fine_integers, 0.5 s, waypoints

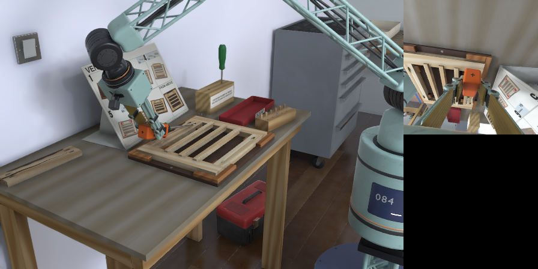R 503 -682 93, -50 0 -86, 0 -100 0, 41. Camera 1458 133 627, -77 -50 -40, -54 84 -1
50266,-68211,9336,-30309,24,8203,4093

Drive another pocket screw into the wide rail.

48340,-68145,8972,-30278,6,8188,3164
